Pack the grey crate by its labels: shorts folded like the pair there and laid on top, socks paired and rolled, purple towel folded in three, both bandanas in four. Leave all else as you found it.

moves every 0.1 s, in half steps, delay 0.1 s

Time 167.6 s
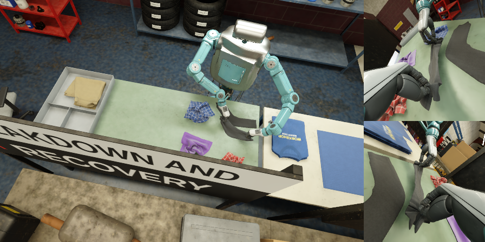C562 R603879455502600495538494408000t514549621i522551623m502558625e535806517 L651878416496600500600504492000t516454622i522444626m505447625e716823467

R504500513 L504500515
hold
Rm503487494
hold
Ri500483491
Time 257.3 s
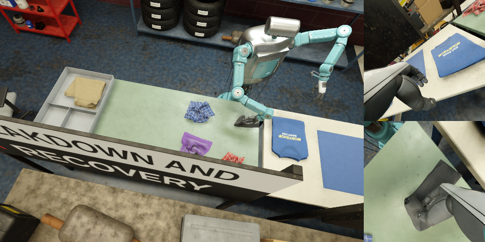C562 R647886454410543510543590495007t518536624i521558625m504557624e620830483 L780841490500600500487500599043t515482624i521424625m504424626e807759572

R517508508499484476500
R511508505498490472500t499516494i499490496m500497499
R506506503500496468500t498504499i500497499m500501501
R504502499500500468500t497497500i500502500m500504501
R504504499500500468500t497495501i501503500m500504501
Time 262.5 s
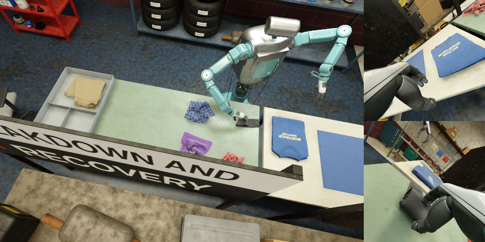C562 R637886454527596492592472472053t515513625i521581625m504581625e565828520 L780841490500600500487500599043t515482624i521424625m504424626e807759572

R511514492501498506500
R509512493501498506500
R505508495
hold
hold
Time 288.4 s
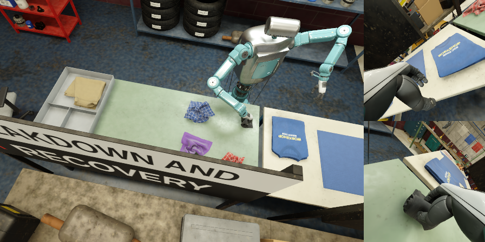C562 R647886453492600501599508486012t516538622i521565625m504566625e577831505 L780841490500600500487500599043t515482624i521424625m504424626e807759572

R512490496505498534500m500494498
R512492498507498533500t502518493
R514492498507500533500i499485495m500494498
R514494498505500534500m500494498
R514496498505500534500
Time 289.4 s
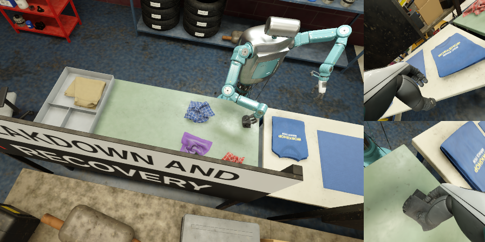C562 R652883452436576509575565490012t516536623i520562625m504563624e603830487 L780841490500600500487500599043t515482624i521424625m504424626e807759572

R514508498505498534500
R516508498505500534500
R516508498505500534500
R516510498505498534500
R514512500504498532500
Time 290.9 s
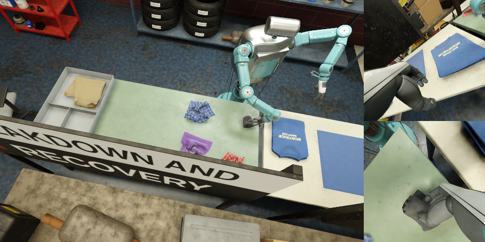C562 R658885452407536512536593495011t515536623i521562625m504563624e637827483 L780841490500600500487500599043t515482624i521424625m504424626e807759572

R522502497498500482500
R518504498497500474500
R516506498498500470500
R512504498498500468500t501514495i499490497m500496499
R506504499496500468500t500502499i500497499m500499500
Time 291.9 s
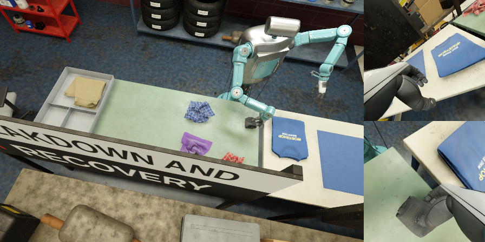C562 R665888451436576508576565491025t515527624i521566626m504567625e619830484 L780841490500600500487500599043t515482624i521424625m504424626e807759572

R506500499497500466500t500496500i500502500
R504498499497500466500t500494500i500503500m500503500
R502498500495500466500i500503500m500503500
R500498500495500466500t500495500i500504500m500504500
R500496500495500466500t500496500m500503500
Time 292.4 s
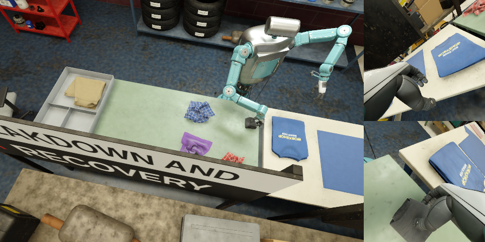C562 R667888450462592505592538489037t515519624i521571625m504571625e607833489 L780841490500600500487500599043t515482624i521424625m504424626e807759572

R500496500495502466500t500496500i500503500m500504500
R502494500495500466500t500496500i500503500m500503500
R500494500496500468500t500496500i500504500m500504500
R500494500496500468500
R500494500495500466500t500496500i500504500m500504500e463504525
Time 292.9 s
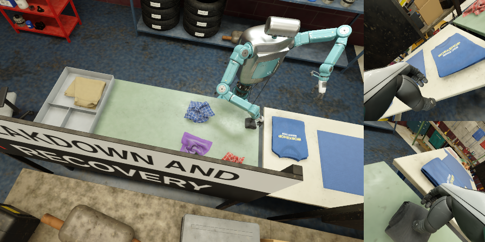C562 R669887450491600501599509488048t515513624i521576626m504576625e596836495 L780841490500600500487500599043t515482624i521424625m504424626e807759572

R498494500496500468500
R498496498499500480500t500499500
hold
Rt500502500
hold
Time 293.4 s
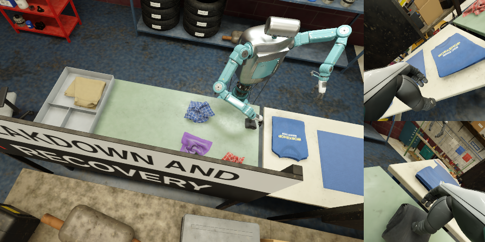C562 R669885450510600499599490488054t515510624i521579626m504579625e590837500 L780841490500600500487500599043t515482624i521424625m504424626e807759572

Rt500503500
Rt500503500
R500502500t500503500
Rt500503500
hold
R500502500
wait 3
R502496500i500501500m500501500
R504488499498500500500t500498500i500503500m500503500
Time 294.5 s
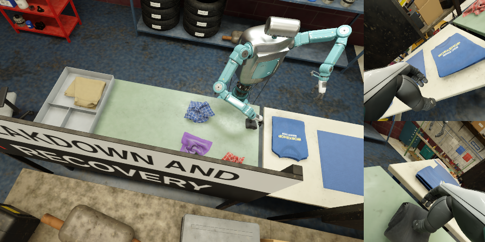C562 R669886450509600500599491488050t515515624i521579626m504579625e590837500 L780841490500600500487500599043t515482624i521424625m504424626e807759572

R506478499
R504472499498500502500t500497500
R498470500t500493500i500505500m500505500
R490472501t500497500i500502500m500502500
R484476502t500493500i500506500m501506500
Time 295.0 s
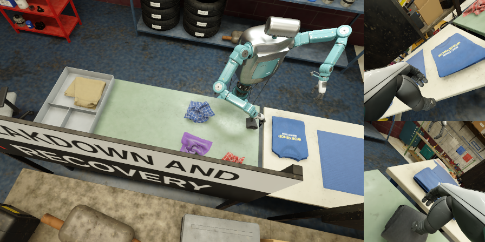C562 R670879450508600498599492488059t515510624i521584626m504584625e589835499 L780841490500600500487500599043t515482624i521424625m504424626e807759572

R476480501t500498500i500502500m501502500
R474492502500498500500t500493500i500507500m500507500
R476504501500496500500t500498500i500502500m500502500
R482510500t500493500i500507500m500507500
R486512500500498500500t500489500i500510500m500510500
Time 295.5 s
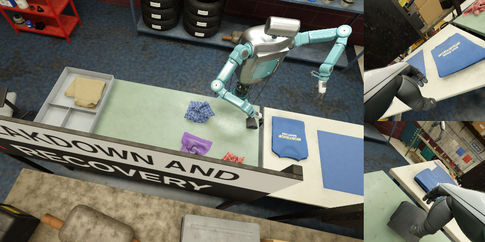C562 R664877450508600498599492489071t515504624i521590626m504590626e585833500 L780841490500600500487500599043t515482624i521424625m504424626e807759572

R490508501t500487500i500512500m500513500
R496504501i500508499
hold
hold
hold
hold
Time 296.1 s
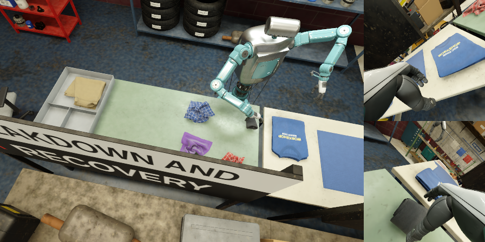C562 R662878450508600498599492490096t515491624i522603625m504604626e584833501 L780841490500600500487500599043t515482624i521424625m504424626e807759572

hold
R500498500
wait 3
R500508500502498502500
R502518500503496504500
R504530497501494504500
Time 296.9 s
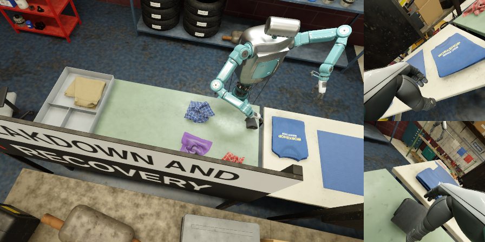C562 R662879450507600499599493491096t515491624i522603625m504604626e584833500 L780841490500600500487500599043t515482624i521424625m504424626e807759572

R504538497501494506500m500499499
R502542500501496506500
R502540500501498504500t500501500i500499500m500499500
R502534500
R500526500
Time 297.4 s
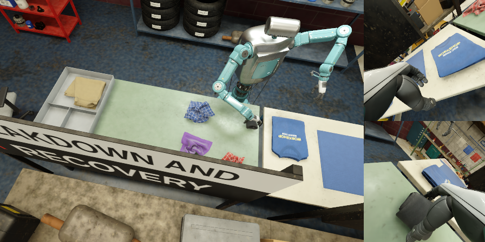C562 R663889450503600500600497494096t515491624i521602625m504603625e588836500 L780841490500600500487500599043t515482624i521424625m504424626e807759572

hold
R500504500
R500500500
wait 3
Rt500502501i500498501
Rt500506501i500495501m500498500
Rt500502500i500497500m500499500
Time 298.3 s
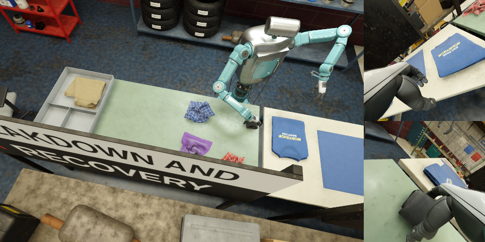C562 R663891450503600500600497494095t515492624i521602625m504602625e589837500 L780841490500600500487500599043t515482624i521424625m504424626e807759572

Rt500504500i500496500m500495500
Rt500501500i499500500m500499500
Rt500507501i500496501m500497500
Rt500499500i500501500m500499500
Rt500504500i500497500m500498500
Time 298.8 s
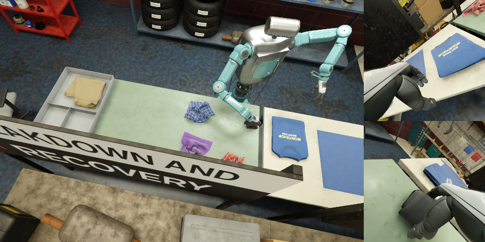C562 R663891450503600500600497494083t515499625i521596626m504599625e589837500 L780841490500600500487500599043t515482624i521424625m504424626e807759572

Rt500508500i500495500m500497500
Rt500512501i500492501m500496500
Rt500511500i500492500m500495500
Rt500508500i500493500m500495500
Rt500506500i500495500m500495500
Rt500505499i500495499m500494500
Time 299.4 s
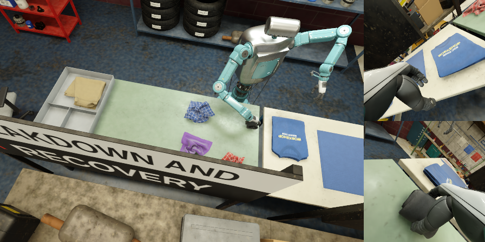C562 R663891450503600500600497494063t515511625i521586626m504593625e589837500 L780841490500600500487500599043t515482624i521424625m504424626e807759572

Rt500506499i500495499m500494500
Ri500495499m500494500
Rm500495500
Rt500499500i500499500m500498500
Rt500494500i500504500m500501500
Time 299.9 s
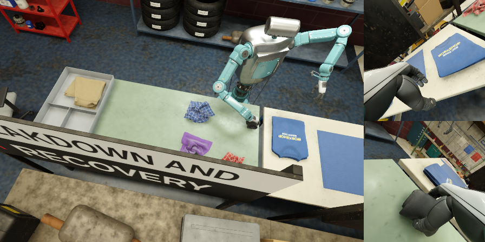C562 R663891450503600500600497494049t515517624i521580625m504584625e589837500 L780841490500600500487500599043t515482624i521424625m504424626e807759572

Rt500491500i500505500
hold
Rt500496500i500502500
hold
hold
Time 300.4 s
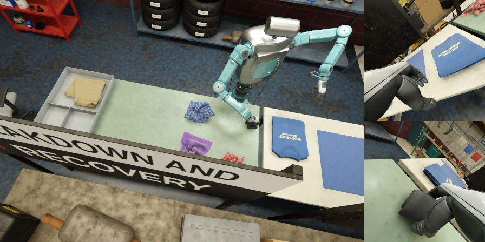C562 R663891450503600500600497494061t515509624i521584625m504585625e589837500 L780841490500600500487500599043t515482624i521424625m504424626e807759572

Rt500502500i500499500
Rt500507500i500496500m500498500
Rt501512500i500493500m500496500
Rt501514499i500491500m500495500
Rt501512498i500491499m500494499
Rt500509498i500492499m500493499
Rt500507499i500493499m500493499
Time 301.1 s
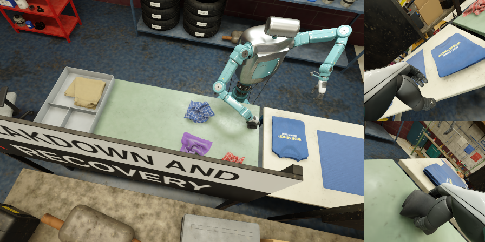C562 R663891450503600500600497494038t516524623i521574625m504579625e589837500 L780841490500600500487500599043t515482624i521424625m504424626e807759572

Rt500503500i500497500
Rt500505500i500495500m500496500
Rm500497500
Rt500502500i500497500
Rm500498500
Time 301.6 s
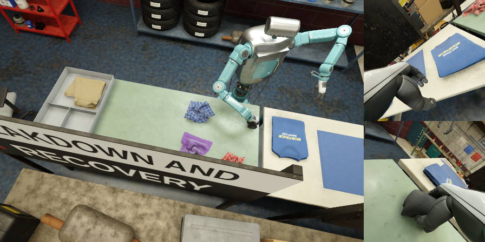C562 R663891450503600500600497494026t516528623i521568625m504571624e589837500 L780841490500600500487500599043t515482624i521424625m504424626e807759572

Rt499499500
Rt499498500i500499500
Ri500500501
hold
Rt500499501m500500501
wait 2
Rt500501500i500499499m500498500
Rt500502500
R500496500500500502500
R500484498
R497468496501504504500
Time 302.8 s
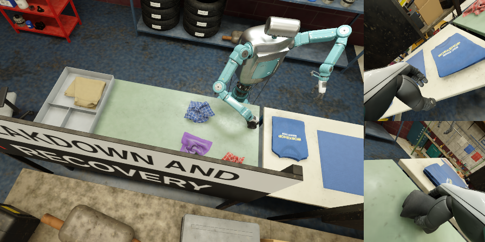C562 R663891450503600500600497494029t515525625i521569625m504569625e589837500 L780841490500600500487500599043t515482624i521424625m504424626e807759572

R495450495501508504500
R493438493499512504500
R492436489501520504500
R490438485500530502500
R489438481500534500500
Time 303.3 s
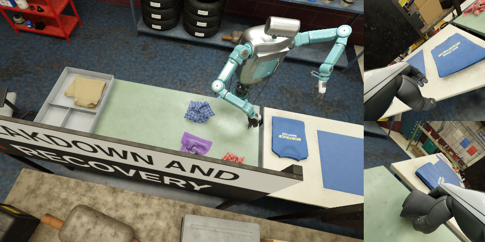C562 R661877448499600500598501482028t515525625i521569625m504569625e586832498 L780841490500600500487500599043t515482624i521424625m504424626e807759572

R489442479500534500500
R491446477500534500500
R491452475500536500500
R492458473500536500500
R494466473500534500500
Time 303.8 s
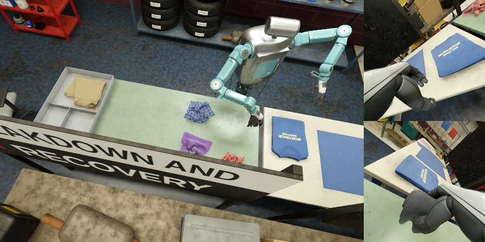C562 R658862442499600500588501452028t515525625i521569625m504569625e583827497 L780841490500600500487500599043t515482624i521424625m504424626e807759572

R498474472500534500500
R500476470500534500500
R504478467498534500500
R505480465498536500500
R507484465500536500500
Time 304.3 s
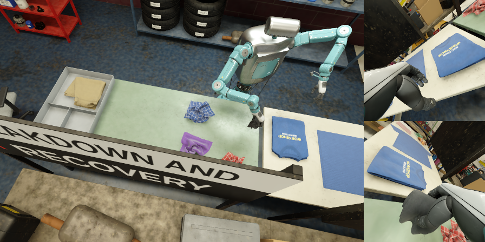C562 R658856434499600500568500427028t515525625i521569625m504569625e586826494 L780841490500600500487500599043t515482624i521424625m504424626e807759572

R509486462500534500500
R513488460500534500500
R513490462498534500500
R512494468498528500500
R509498477500518500500
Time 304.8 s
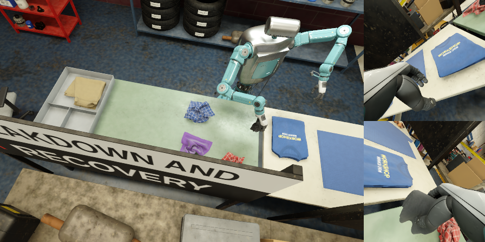C562 R661852424500600500542500409028t515525625i521569625m504569625e595827488 L780841490500600500487500599043t515482624i521424625m504424626e807759572

R504500487500508500500
hold
hold
hold
hold
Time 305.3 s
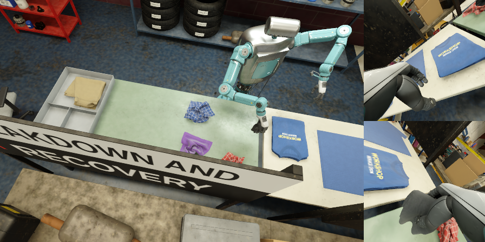C562 R662852422500600500537500407028t515525625i521569625m504569625e599827487 L780841490500600500487500599043t515482624i521424625m504424626e807759572

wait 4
B500498498
B499490492
B497480483
B496469475
B495459467
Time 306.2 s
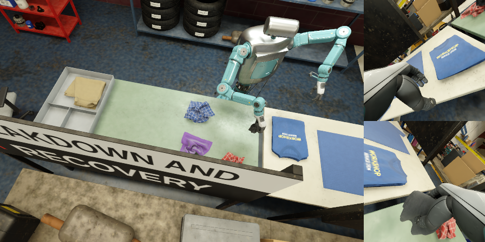C562 R654852421499600500535500406028t515525625i521569625m504569625e592827488 L774841487499600500490500599043t515482624i521424625m504424626e803759568

B493451460
B492445455
B491441451
B490437448
B489435446
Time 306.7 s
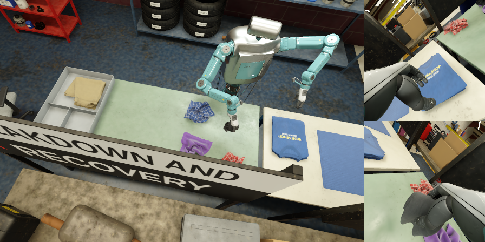C562 R602852423500600500520500402028t515525625i521569625m504569625e551827499 L730841469500600500506500600043t515482624i521424625m504424626e772759544

B489436446
B490438448
B491441451
B492446456
B493453461
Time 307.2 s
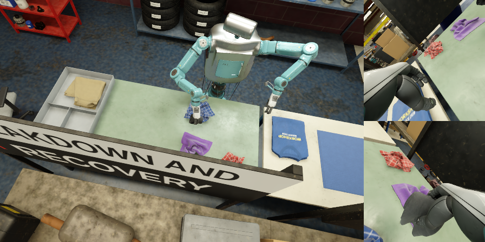C562 R537852438500600500499500400028t515525625i521569625m504569625e503827522 L672841457500600501526499597043t515482624i521424625m504424626e728759522

B494462467
R504498499501502502500 B496471475
B498480484
B499491493
B500497498
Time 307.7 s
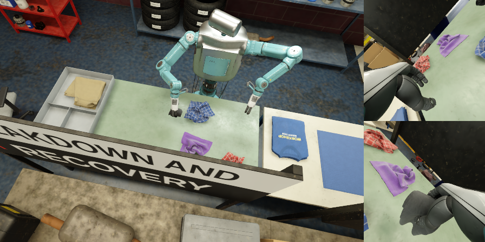C562 R502852452500600501487501401028t515525625i521569625m504569625e478827539 L638841455500600500537500593043t515482624i521424625m504424626e701759513

B501496500
B501490500
B502484500
B503479500
B503474500
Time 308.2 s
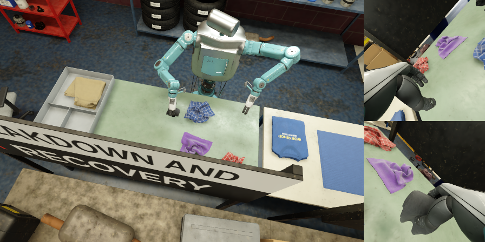C562 R497852452499600501487501401028t515525625i521569625m504569625e473827540 L634841455500600500537500593043t515482624i521424625m504424626e697759514

B503470500
R498500501 B503466499
B504461499
B505457500
B505454500
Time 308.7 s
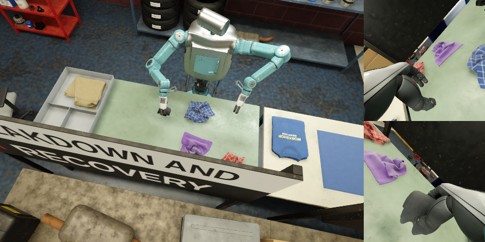C562 R480852454499600501487501401028t515525625i521569625m504569625e456827541 L616841457500600500537500593043t515482624i521424625m504424626e679759515

B506450500
B506447499
B506444499
B506440499
B507437500
